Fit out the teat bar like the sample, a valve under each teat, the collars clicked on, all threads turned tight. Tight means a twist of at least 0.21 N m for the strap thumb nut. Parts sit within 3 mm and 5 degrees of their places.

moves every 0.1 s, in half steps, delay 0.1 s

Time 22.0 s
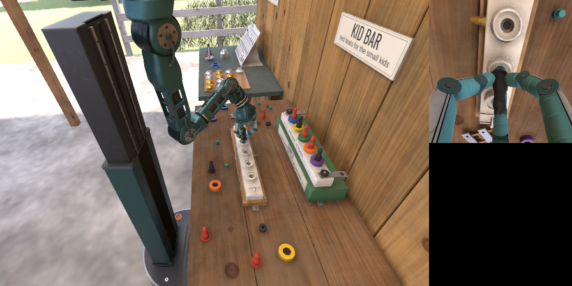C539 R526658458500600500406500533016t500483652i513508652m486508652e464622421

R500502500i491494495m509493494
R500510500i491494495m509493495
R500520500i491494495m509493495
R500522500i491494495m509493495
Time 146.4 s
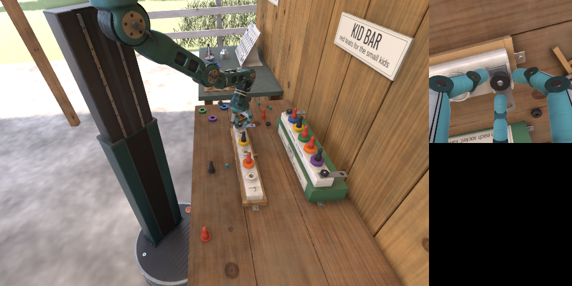C539 R525666493505600506548492588037t500473653i523513653m477514652e486585462

R500502500487388502500
R500502500490388503500
R500502500493390504500
R499502498496400502500
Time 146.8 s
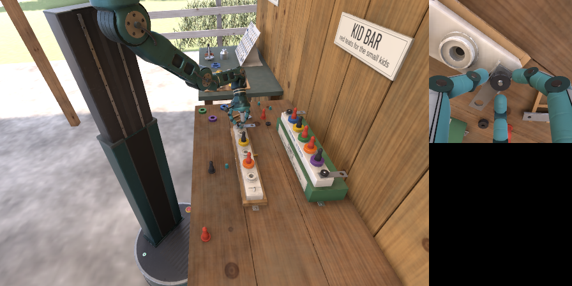C539 R525666493500600501466499594037t500473653i523513653m477514652e477591461

R499502498497416499500
R499500498499450498500
hold
hold
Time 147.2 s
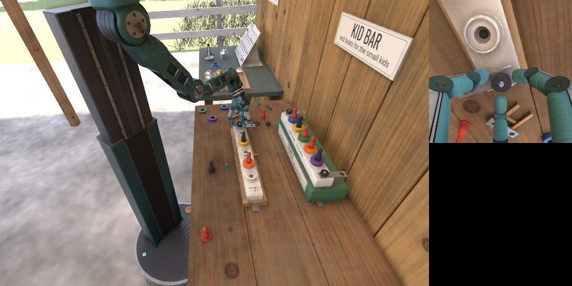C539 R525666493500600500431500573037t500473653i523513653m477514652e471598456

hold
hold
hold
R499504498
R499504498
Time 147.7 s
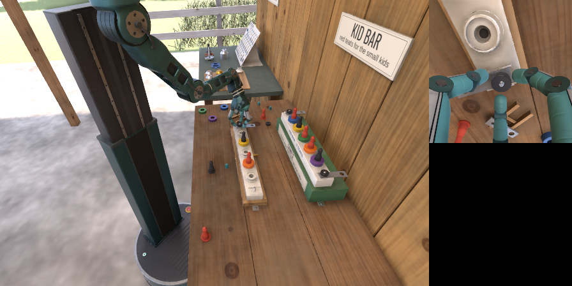C539 R525666493500600500432500573037t500473653i523513653m477514652e471598456

hold
hold
R497500499500498500500t500506500i495497500m504498500
hold
R498500501t500506500m504498500
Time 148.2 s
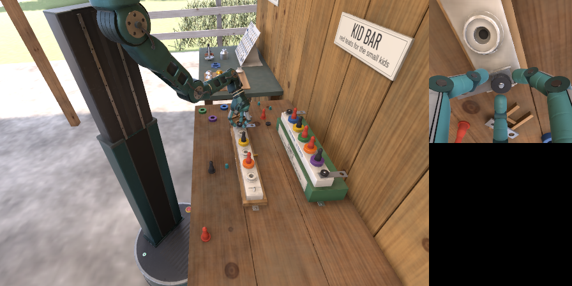C539 R525667493500600500431500573033t500475653i521512653m478513652e471598455

Rt500506500i495497500m504498500
Rt500506500i495497500m504498500
Rt500501500i495497500m504497500
Rt500509496i490494495m509495496
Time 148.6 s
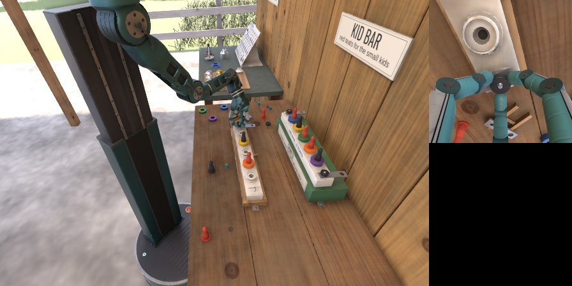C539 R525667493500600500431500573024t500480654i517510653m481511653e471598455

R500502500500506500500t500525486i472484479m528484481
R500502500500536500500t500537474i459476460m541476462
R500500500501568502500t500540469i456475453m544474455
R500498500503590501500t500539471i456475454m543475457
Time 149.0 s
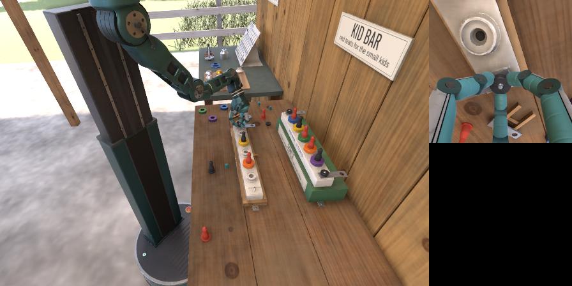C539 R525667493500600500446500584019t500483652i515509652m484509651e475594459

R498498501504600498500t500538472
R498496501505606497500m542476458
R498496501507608496500
R498496501510608497500
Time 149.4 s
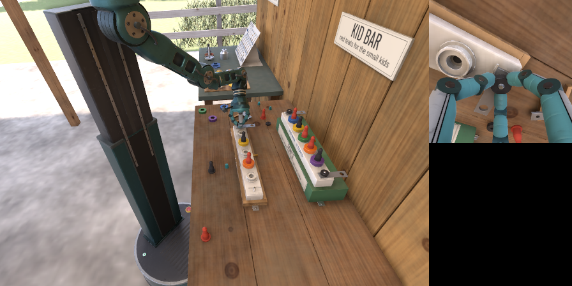C539 R524667493503600503519497598019t500483651i516509652m484509651e485583464

R500496500509606500500
R501496502506606504500
R501496502504608504500
R503496501501606506500
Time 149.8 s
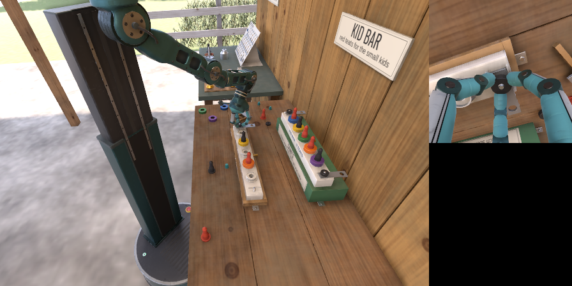C539 R524667493505600504585494553019t500483651i516509652m484509651e490582459

R503498501500606509500
R503498501498608510500
R500498500499608507500
R500498500499606503500
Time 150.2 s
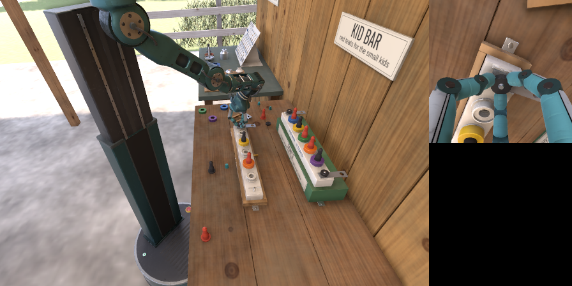C539 R525667493501600500597499475019t500483651i516509652m484509651e489589451

R497498499500606500500
R499496498500608500500
R499496498500606500500
R497498499500596500500
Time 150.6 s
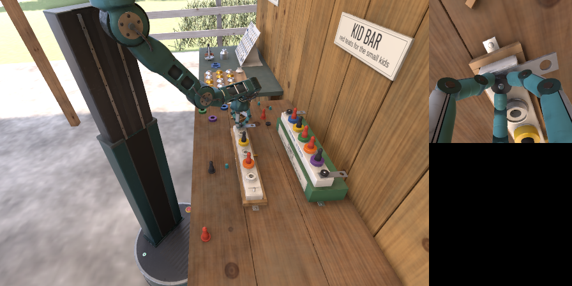C539 R525667493500600500548500412019t500483651i516509652m484509651e477602441

R497498499502580499500
R497496499502548499500t500536473i455474453m542477459
R499496498500518500500
hold
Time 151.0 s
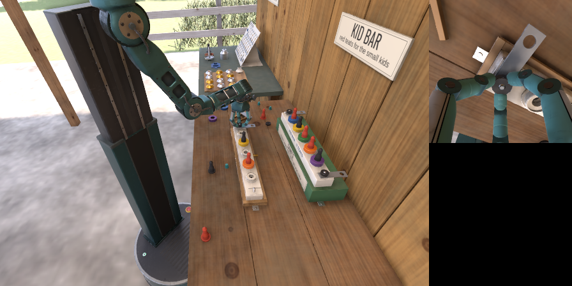C539 R525667493500600500503500400019t500484651i516509652m484509651e471606438

Rm543477459
Rt500529482i463478468m536481472
Rt500511495i485491492m514492493
R499496498500504500500t500499500i500500501m500500501
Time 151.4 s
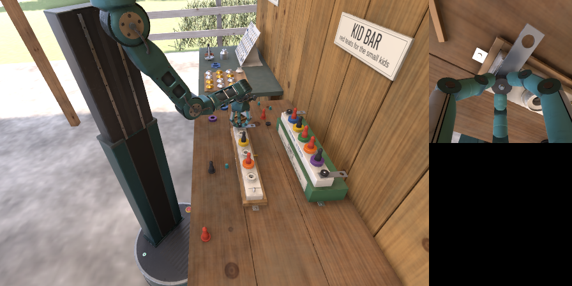C539 R525667493500600500503500400020t500483651i516509652m483510652e471606438

Rt500499500i501500500m499500500
Rt500498499i501501499m499500499
Rt500499499i501501499m499500499
Rt500495499i505503499m496502499
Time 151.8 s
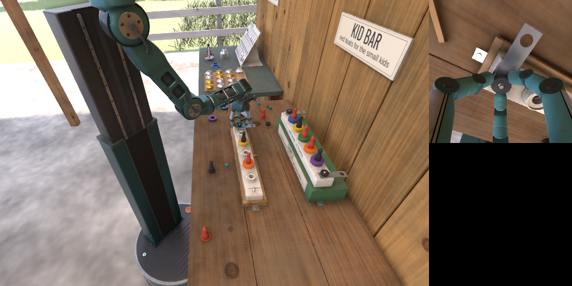C539 R525667493500600500502500400025t500480651i518511653m481511652e470606438

Rt500491501i508504500m493504500
Rt500492501i506503500m494503500
Rt500496501m497502501
hold
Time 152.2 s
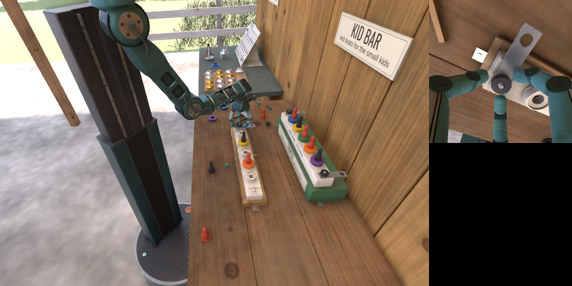C539 R525667493500600500502500400040t500472652i524514652m475514652e470606438

R500500500500498500500
R498500501500496500500
R500498500500500500500
R500496500
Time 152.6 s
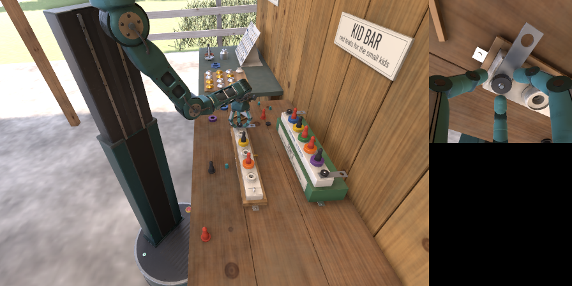C539 R525667493500600500503500400040t500472652i525514652m475514652e470606438

R500486500
R499470498
R497444495500502500500
R496424488500506500500
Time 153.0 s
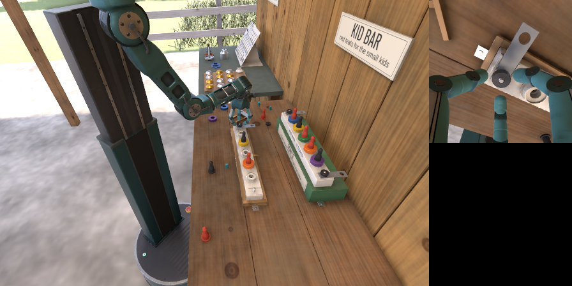C539 R524660493500600500502500400040t500472652i525514652m475514652e470606438

R492426470500514500500
R485440452500520500500
R481462434498526501500
R479484421499532503500
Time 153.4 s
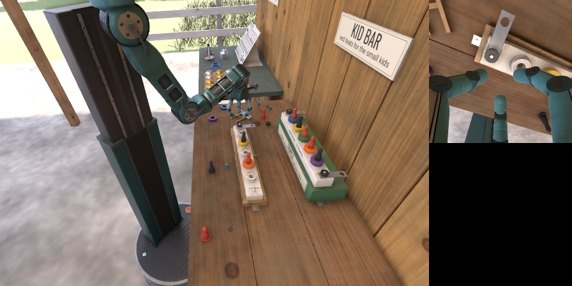C539 R522647483501600500487500401040t500472652i525514652m475514652e465609432

R477498418501534502500
R477502418498534501500
R477500418498534501500
R477500418498534501500
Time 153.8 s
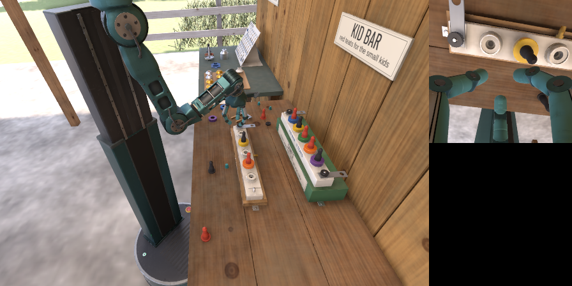C539 R517646464500600501462501408040t500472652i525514652m475514652e454613423

R474502417498534501500
R477502418497534499500
R477500418499536498500
R476500416500536500500
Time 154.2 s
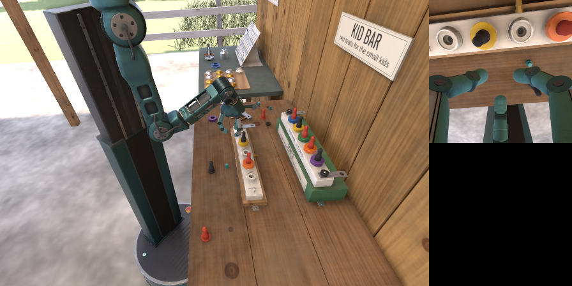C539 R511646446500600501438501421040t500472652i525514652m475514652e441615417

R477500418498534501500
R478502419498534501500
R475508419498534501500
R475518419498534501500
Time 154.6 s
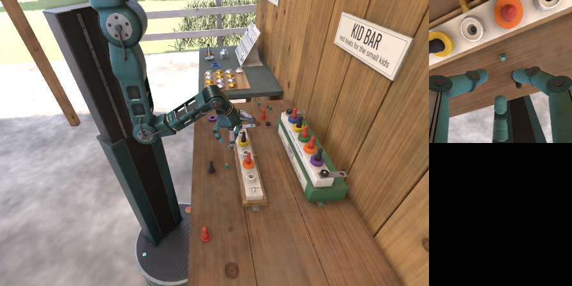C539 R506647428500600501420501440040t500472652i525514652m475514652e431614417

R479534426498530501500
R481548436498526501500
R486546453497520499500
R493532472497512499500
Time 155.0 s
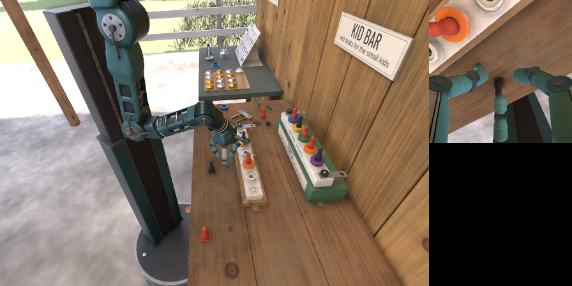C539 R502656414500600501409500458040t500472652i525514652m475514652e423613420

R497516486
hold
hold
hold
hold
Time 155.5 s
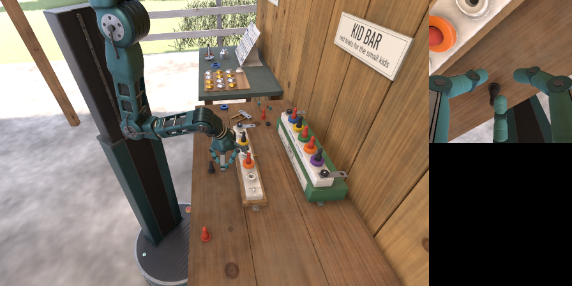C539 R502658412500600500409500459040t500472652i525514652m475514652e423613421

hold
R501498502
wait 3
B500500502
B498500507
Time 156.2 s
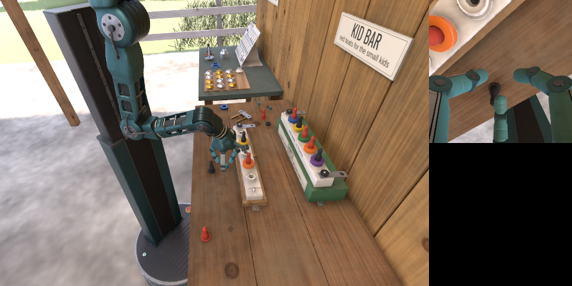C539 R502657412500600500409500459040t500472652i525514652m475514652e423613421

B496500516
R500500500 B494500525
B493500533
R499500503 B491500541
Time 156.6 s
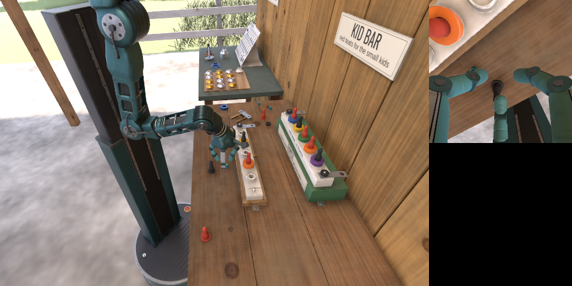C539 R501657417500600500411500454040t500472652i525514652m475514652e422613422

B489500548
B487499554
B486499560
B485499565
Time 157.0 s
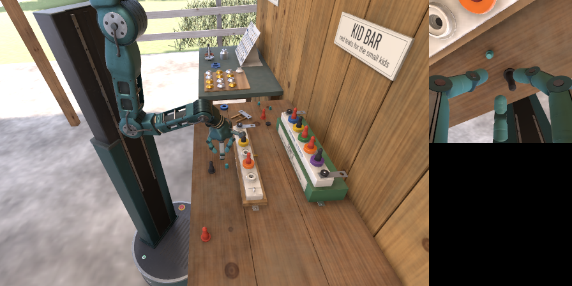C539 R498658432500600500419500441040t500472652i525514652m475514652e418613425

B483499569
B482499573
B482499578
B482499580
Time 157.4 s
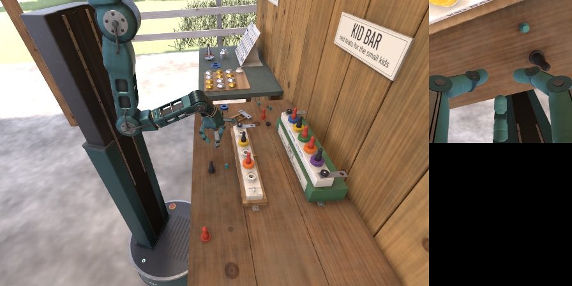C539 R489658452500600500434500425040t500472652i525514652m475514652e413613428

B481498581
R500500500 B481498582
B481498581
B481498579
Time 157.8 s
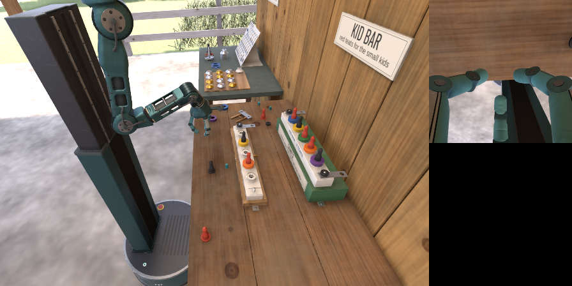C539 R474658473500600500454500411040t500472652i525514652m475514652e406613430

B482498577
B483498574
B483498571
B484499566
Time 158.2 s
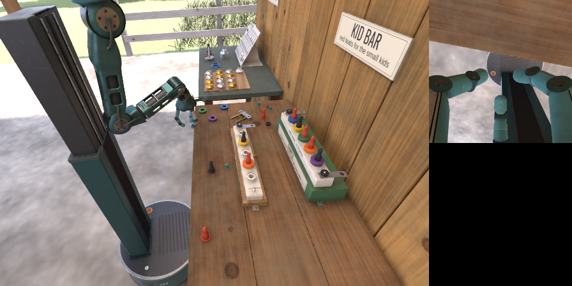C539 R455658488500600500477500403040t500472652i525514652m475514652e400613430

B486499561
B487499556
B488499550
B490499543
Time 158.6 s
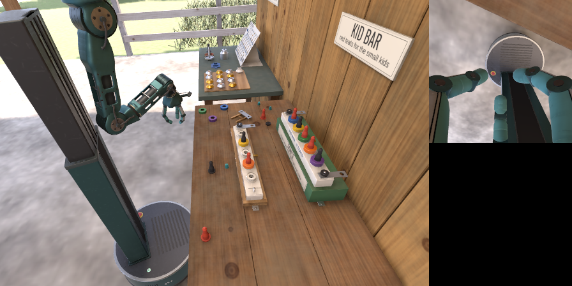C539 R439657496500600500495500400040t500472652i525514652m475514652e395613429

B492499536
R502500499 B494499528
B496499520
B497499511
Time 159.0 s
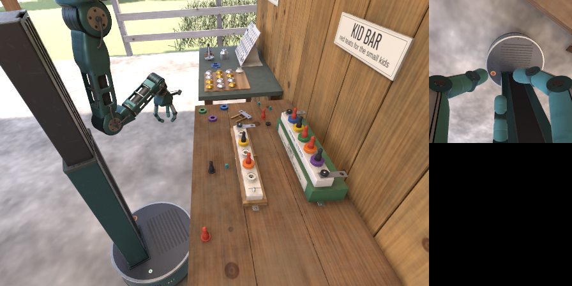C539 R429657499500600500505500400040t500472652i525514652m475514652e393613428

R503500501 B500499505
B509499506
B521500513
B533500525
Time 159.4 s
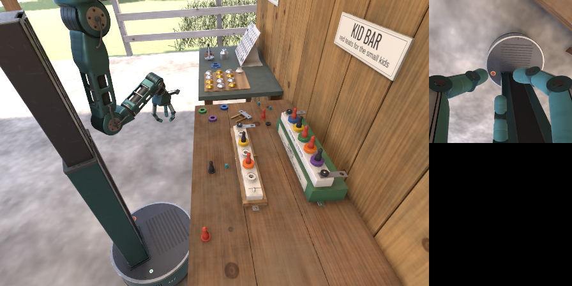C539 R430657500501600500507500400040t500472652i525514652m475514652e396613431

B544501533
B553502538
B559502542
B562503543
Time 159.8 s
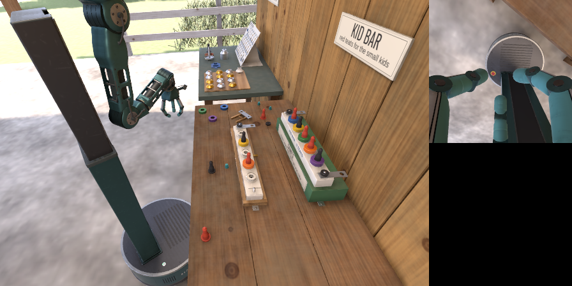C539 R441657516500600500516500401040t500472652i525514652m475514652e415613444

B562503543
B560503541
B556503537
B549502532
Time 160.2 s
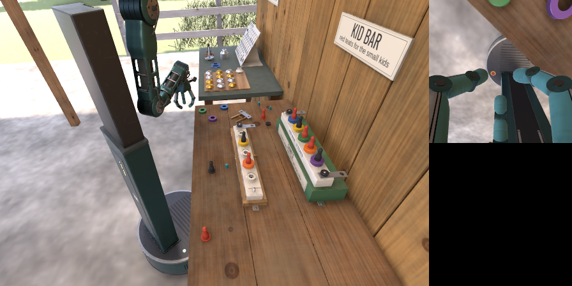C539 R453658537500600500528500404040t500472652i525514652m475514652e435613462

B540502524
B528501517
B515501509
B504501500
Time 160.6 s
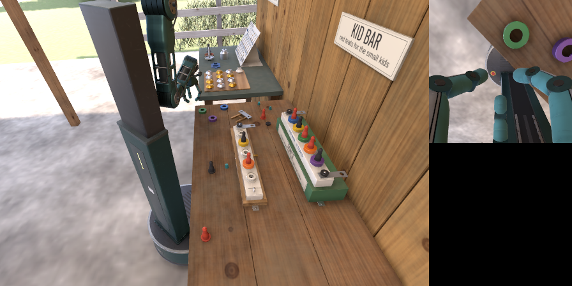C539 R459658551500600500534500406040t500472652i525514652m475514652e445613472

B499501489
B499501476
B500501464
R505500502 B501501454
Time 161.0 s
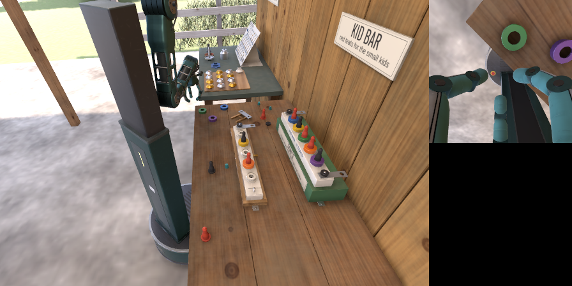C539 R461657548500600500530500405040t500472652i525514652m475514652e445613471

B501501445
B500501437
R499500498 B500501431
B500501427
